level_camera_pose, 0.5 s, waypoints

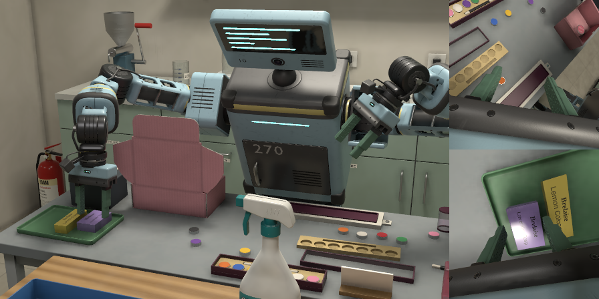R -337 588 1340, -5 99 -11, -94 -1 34, 60. L 285 410 1306, -62 79 0, -27 -22 94, 70. Base. Camera 1514, 0 31 95, 100 1 0
R416647585495599489406499534060 L571602576438579500473478594070 B500500500

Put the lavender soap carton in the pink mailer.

R416654585495599489406499534060 L571602577
